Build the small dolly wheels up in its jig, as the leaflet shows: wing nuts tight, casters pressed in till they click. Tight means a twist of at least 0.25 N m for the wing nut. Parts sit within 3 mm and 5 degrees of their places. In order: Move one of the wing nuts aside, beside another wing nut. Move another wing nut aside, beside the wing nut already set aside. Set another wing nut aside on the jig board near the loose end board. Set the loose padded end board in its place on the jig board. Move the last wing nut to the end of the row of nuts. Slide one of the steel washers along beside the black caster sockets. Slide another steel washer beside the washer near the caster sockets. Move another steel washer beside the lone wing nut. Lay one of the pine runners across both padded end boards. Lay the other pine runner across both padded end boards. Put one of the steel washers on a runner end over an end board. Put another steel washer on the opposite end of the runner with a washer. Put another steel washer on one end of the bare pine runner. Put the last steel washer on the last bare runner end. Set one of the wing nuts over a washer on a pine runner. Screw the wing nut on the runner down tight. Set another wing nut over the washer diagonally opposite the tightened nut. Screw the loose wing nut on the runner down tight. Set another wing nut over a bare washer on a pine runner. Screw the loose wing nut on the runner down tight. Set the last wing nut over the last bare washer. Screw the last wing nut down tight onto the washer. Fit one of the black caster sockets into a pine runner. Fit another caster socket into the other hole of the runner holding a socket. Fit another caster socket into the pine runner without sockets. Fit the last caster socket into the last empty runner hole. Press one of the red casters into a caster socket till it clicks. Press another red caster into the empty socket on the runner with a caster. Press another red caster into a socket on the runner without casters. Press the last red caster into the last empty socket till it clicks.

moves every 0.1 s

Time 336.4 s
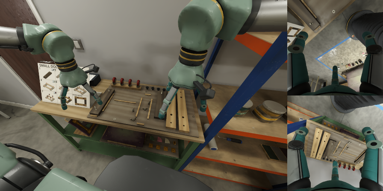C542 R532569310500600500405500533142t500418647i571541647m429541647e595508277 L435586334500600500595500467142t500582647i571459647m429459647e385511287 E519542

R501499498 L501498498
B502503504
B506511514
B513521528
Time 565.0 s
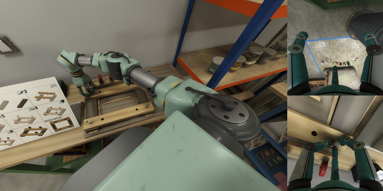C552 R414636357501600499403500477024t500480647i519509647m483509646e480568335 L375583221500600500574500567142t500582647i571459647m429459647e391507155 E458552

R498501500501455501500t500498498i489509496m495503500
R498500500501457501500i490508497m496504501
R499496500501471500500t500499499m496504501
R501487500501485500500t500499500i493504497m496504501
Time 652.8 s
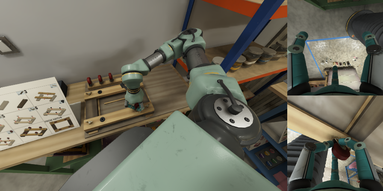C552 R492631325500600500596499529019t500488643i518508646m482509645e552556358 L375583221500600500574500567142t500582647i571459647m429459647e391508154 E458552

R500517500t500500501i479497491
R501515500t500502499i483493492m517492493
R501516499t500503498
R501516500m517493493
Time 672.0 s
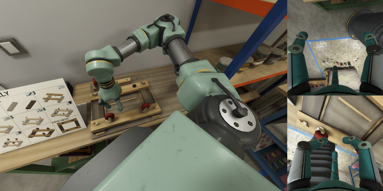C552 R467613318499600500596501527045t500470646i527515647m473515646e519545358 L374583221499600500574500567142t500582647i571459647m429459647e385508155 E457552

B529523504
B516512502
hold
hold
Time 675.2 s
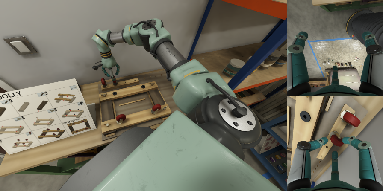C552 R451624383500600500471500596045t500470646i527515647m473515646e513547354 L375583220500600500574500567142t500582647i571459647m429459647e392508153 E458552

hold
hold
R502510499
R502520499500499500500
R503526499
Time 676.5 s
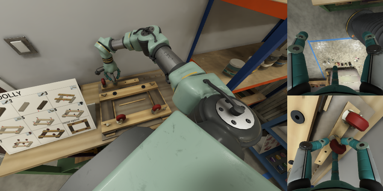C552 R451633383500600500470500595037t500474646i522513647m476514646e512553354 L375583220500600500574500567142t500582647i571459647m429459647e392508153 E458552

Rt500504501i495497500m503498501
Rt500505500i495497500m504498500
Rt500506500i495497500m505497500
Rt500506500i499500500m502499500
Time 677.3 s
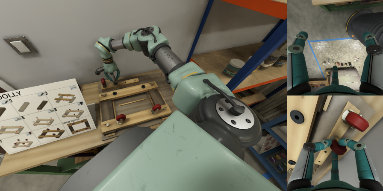C552 R451633383500600500470500595024t500482645i517509646m480510646e512553353 L375583220500600500574500567142t500582647i571459647m429459647e392508153 E458552

R502486499t500510495m516492492
R502481499i483492491m517493492
R501482499
R501487499t500509496
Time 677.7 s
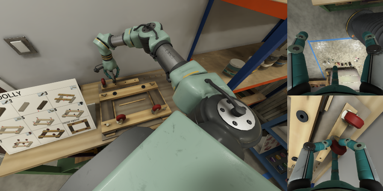C552 R451628383500600500470500595024t500482645i517509646m480511646e513550354 L375583220500600500574500567142t500582647i571459647m429459647e392508153 E458552

R501492499
hold
hold
hold
R510492498500506501500
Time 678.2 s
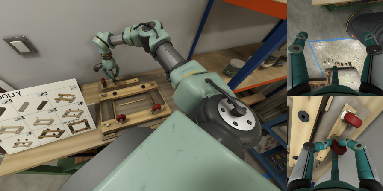C552 R451627383500600500470500595024t500482645i517509646m480510646e513549354 L375583220500600500574500567142t500582647i571459647m429459647e392508153 E458552

R519484496500515501500
R536480492500529500500
R551481488500542500500i482493491m518494492
R563485486500551500500
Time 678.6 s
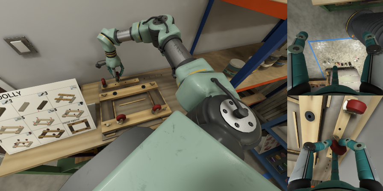C552 R461621381500600500499500600024t500482645i517509646m481511646e525544356 L375583220500600500574500567142t500582647i571459647m429459647e392508153 E458552

R568488485500556500500
R569489485499558500500
R568490485499559500500
R565490486499556500500
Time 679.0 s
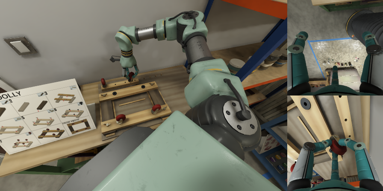C552 R484618376499600500563500578024t500482645i517509646m481511646e551542357 L375583220500600500574500567142t500582647i571459647m429459647e391508153 E458552

R559492486500551499500
R547497489500541499500
R533501492500529499500
R518502495499516500500
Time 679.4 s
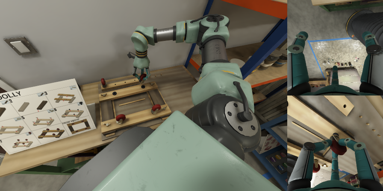C552 R501617372500600500594500535024t500482645i517509646m481511646e568544353 L375583220500600500574500567142t500582647i571459647m429459647e391508154 E458552

R508501498500507500500i481494491m518494492
hold
hold
hold
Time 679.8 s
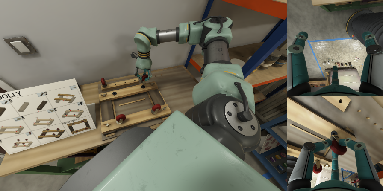C552 R503617372500600500596500529024t500482645i517510646m481511646e570545352 L375583221500600500574500567142t500582647i571459647m429459647e391507154 E458552

hold
hold
R500498498t500508497m519494491
hold
hold
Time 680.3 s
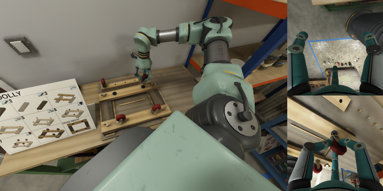C552 R503617372500600500596500530024t500482645i517510646m481511646e570545352 L375583220500600500574500567142t500582647i571459647m429459647e391507154 E458552

hold
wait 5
R500504499
R499510500t500507497i481495490m519495491
R499512500
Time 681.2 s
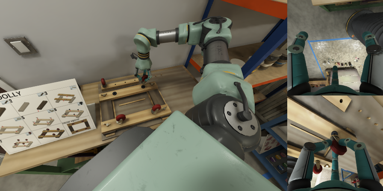C552 R503619372500600500596500530024t500482646i517510646m481511646e570545353 L375583221500600500574500567142t500582647i571459647m429459647e391507154 E458552

R500511500
R500508499
R500507499
R500504498
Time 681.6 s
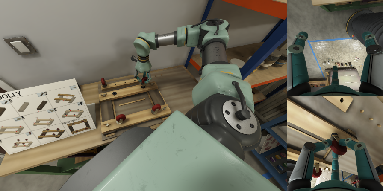C552 R503623372500600500596500530024t500482645i517510646m481512646e569547353 L375583220500600500574500567142t500582647i571459647m429459647e391507153 E458552

R501501499t500506498
hold
hold
R500507499t500506497
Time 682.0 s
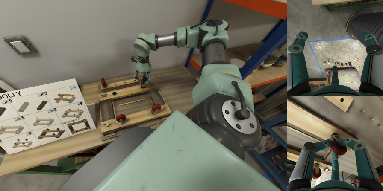C552 R503623372500600500596500530024t500482646i517510646m481512646e569547353 L375583220500600500574500567142t500582647i571459647m429459647e391507154 E458552

R499515498
R497522497
R496522497i480495491
R498523498m519495492
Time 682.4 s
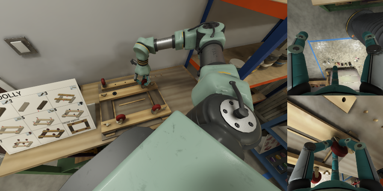C552 R502629372500600501596500530022t500485644i517509645m481511645e567550354 L375583221500600500574500567142t500582647i571459647m429459647e391508154 E458552

R499522499t500502499
R501520499t500500501i480497492
R501518499t500504498i484492493m515492494
R502516499499500500500
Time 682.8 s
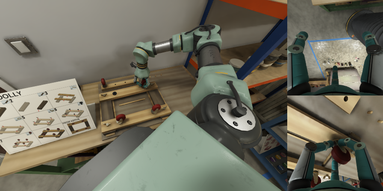C552 R501633372500600501596500529019t500488644i516508644m480510644e566552355 L375583221500600500574500567142t500582647i571459647m429459647e391508155 E458552

R501516498
R500515498
R500514498i485495494
R500509498
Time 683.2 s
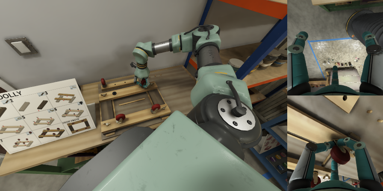C552 R501633373500600501596499529017t500490642i517506644m480508643e565552356 L374583221500600500574500567142t500582647i571459647m429459647e390508156 E458552

R500503498
R500498498
R500494498
R500493498
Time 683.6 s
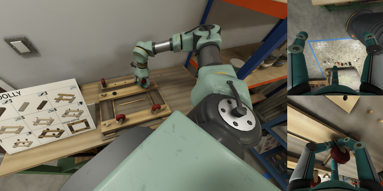C552 R502632372501600500596499529017t500490642i517506644m480508645e566551354 L375583221500600500574500567142t500582647i571459647m429459647e391507154 E458552

hold
hold
Ri484495493m516495493
hold
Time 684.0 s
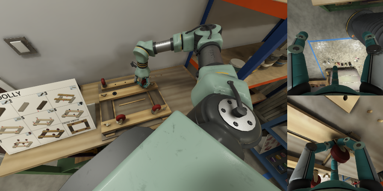C552 R502632371500600500596500529018t500489643i517506645m481508645e567551354 L375583220500600500574500567142t500582647i571459647m429459647e391507153 E458552

hold
R499498498
R499499498t500502499i487496494m512496495
Rt500501500i496498499m504499499
R499499498t500499500i501500500m499500500
Rt500498500i502501500m498501500
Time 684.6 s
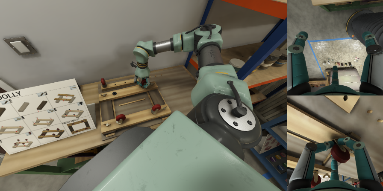C552 R502632371500600500596500529019t500489643i518506646m480508646e566551354 L375583220500600500574500567142t500582647i571459647m429459647e391507153 E458552

Rt500496500i502502500m497501500
Rt500495501i503502500m497502500
Rt500487502i508507500m493506500
Rt500486503i507507501m496505501
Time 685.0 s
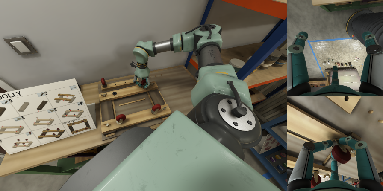C552 R501632371500600500596500529030t500482644i522509646m476511646e567552354 L375583221500600500574500567142t500582647i571459647m429459647e391507154 E458552

Rm497504501
Rt500494501i502503500
R501497499t500497501m500501500
R501488499i500501500m500501500
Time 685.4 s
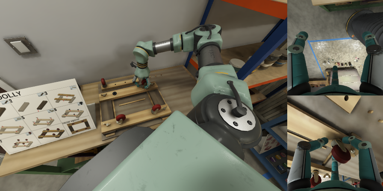C552 R501632371500600500596500529045t500470646i527515646m473515647e567552354 L375583220500600500574500567142t500582647i571459647m429459647e391507154 E458552

R501476499
R500465500t500499500
R497461500500498500500
R484465501500489500500
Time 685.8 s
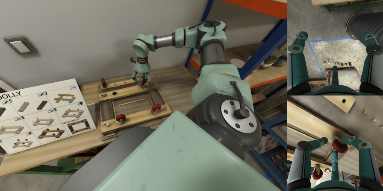C552 R501623371500600500595500530046t500469646i527515647m473515647e568548353 L375583220500600500574500567142t500582647i571459647m429459647e391507154 E458552

R467473502500478500500
R446487504500465500500
R431499505500455500500
R422507505500450500500
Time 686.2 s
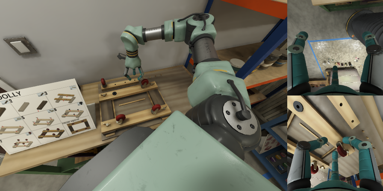C552 R485617373500600500579500562046t500469646i527515647m473515647e552543357 L375583221500600500574500567142t500582647i571459647m429459647e391507154 E458552

R420510505501448500500
R421510506501447501500
R422510506501447501500
R425508506500448501500
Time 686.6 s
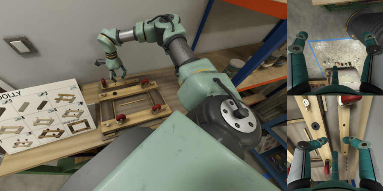C552 R461620375501600500534500594046t500469646i527515647m473515647e524545356 L375583220500600500574500567142t500582647i571459647m429459647e392507153 E458552

R430508505500452501500
R443506504500461501500
R458505503501471501500
R478502502501483501500
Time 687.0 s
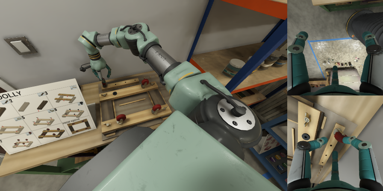C552 R436623377500600499477501597046t500469646i527515647m473515647e499550348 L375583220500600500574500567142t500582647i571459647m429459647e392507153 E458552

hold
hold
hold
hold
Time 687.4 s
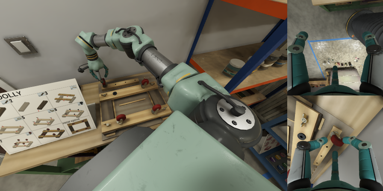C552 R433624378500600500470500595046t500469646i527515647m473515647e495551346 L376583220500600500574500567142t500582647i571459647m429459647e392507153 E458552

hold
R501499499
R502505500
R503516500
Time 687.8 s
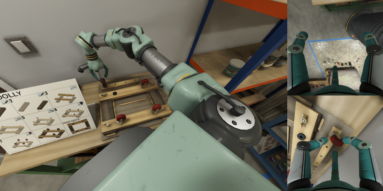C552 R433624378500600500470500596046t500469646i527515647m473515647e495551346 L375583220500600500574500567142t500582647i571459647m429459647e392507153 E458552

R504523500
R503524500
R503517500
hold
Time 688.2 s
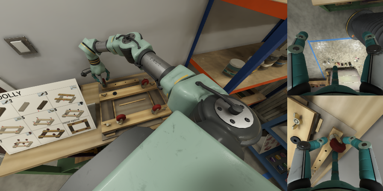C552 R433632378500600500471500596046t500469646i527515647m473515647e494556346 L375583220500600500574500567142t500582647i571459647m429459647e392507153 E458552

R502502499
hold
Rt500505500i495498500m505498500
hold
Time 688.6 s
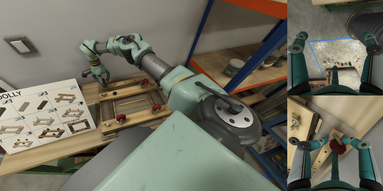C552 R433633378500600500471500596042t500471646i525515647m475515647e494557346 L375583220500600500574500567142t500582647i571459647m429459647e392508153 E458552

Ri495498500m505497500
Rt500505500i495497500m504497500
Ri496497500m504497500
Rt500504500i496497500m505497500
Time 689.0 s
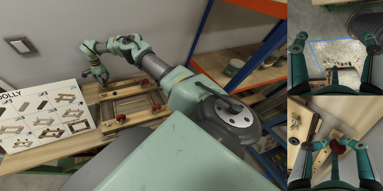C552 R433633378500600500471500596031t500476646i520512647m480512647e494557346 L375583220500600500574500567142t500582647i571459647m429459647e392508153 E458552

Rt500505500i495497500m505497500
Rt500501500i498499499m502499499
Rt500505498i492496496m508496496
Rt500510495i486492492m514492492
Rt500513494i482490491m517490491
Ri483491491m517491491
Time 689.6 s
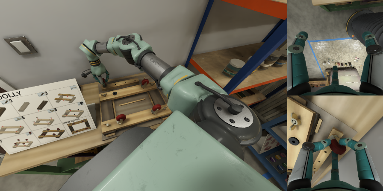C552 R433633378500600500471500596026t500479646i519510646m482510646e494557346 L375583220500600500574500567142t500582647i571459647m429459647e392507153 E458552

R502494499t500511495
R502488499
R502483499i484493492
R502481499
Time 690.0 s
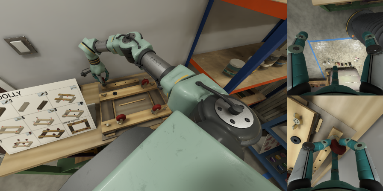C552 R433630378500600500471500596025t500480646i518510646m482509646e495555346 L375583220500600500574500567142t500582647i571459647m429459647e392507153 E458552

R503484499
hold
hold
R502498499
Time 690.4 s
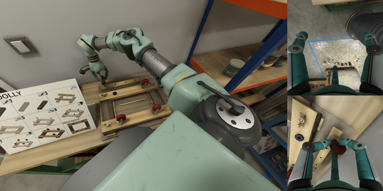C552 R433627378500600500471500596025t500480646i518510646m481509646e495552346 L375583220500600500574500567142t500582647i571459647m429459647e392508153 E458552

hold
Rm517493492
R504496497500504500500
R508491494500512500500
R514488488500524500500
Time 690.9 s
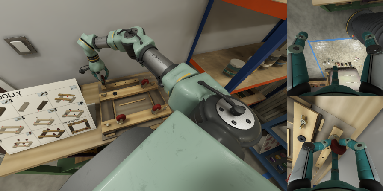C552 R434625377500600500478500598025t500480645i518510646m482510646e497552347 L375583220500600500574500567142t500582647i571459647m429459647e392508153 E458552

R521486482500536500500
R526488477500546500500
R529488475500553500500
R530489473500557500500
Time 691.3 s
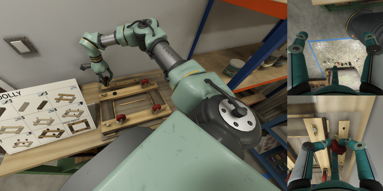C552 R441622370500600500524500597025t500480645i518510646m482510646e508546352 L375583220500600500574500567142t500582647i571459647m429459647e392507153 E458552

R530489472500558500500
R529489473499556500500
R528490475499553500500i483494492m518493492
R524491479500545500500
